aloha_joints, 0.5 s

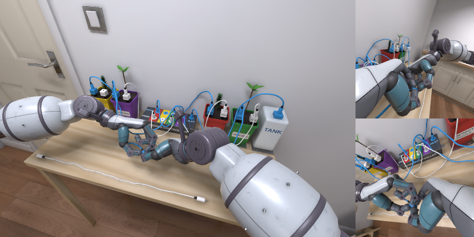R joints 115 64 -80 116 105 -53 83, 662 -103 109, -35 83 -43, 77 0 -64, 0, tips 29 43 133, 27 73 136, 9 56 79. L joints 111 39 -78 101 125 -43 3, 674 -99 115, -53 -56 -64, -62 77 -16, 0, tips 25 -42 134, 28 -70 136, 9 -56 82. Torso joints 283. Base. Camera 357 -289 578, 74 18 -65, 25 -97 2
[1.939, 0.679, -1.363, 1.757, 2.190, -0.752, 0.058, 0.00, 0.025, -0.042, 0.134, 0.028, -0.070, 0.136, 0.009, -0.056, 0.082, 2.013, 1.112, -1.401, 2.027, 1.837, -0.919, 1.444, 0.00, 0.029, 0.043, 0.133, 0.027, 0.073, 0.136, 0.009, 0.056, 0.079, 0.283, 0.000, 0.000, 0.000]

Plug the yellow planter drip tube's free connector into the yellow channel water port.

[1.939, 0.678, -1.364, 1.758, 2.189, -0.752, 0.059, 0.00, 0.026, -0.056, 0.127, 0.030, -0.056, 0.128, 0.009, -0.057, 0.077, 1.994, 1.154, -1.393, 2.047, 1.851, -0.915, 1.411, 0.09, 0.027, 0.035, 0.133, 0.026, 0.081, 0.135, 0.009, 0.054, 0.084, 0.283, 0.000, 0.000, 0.000]
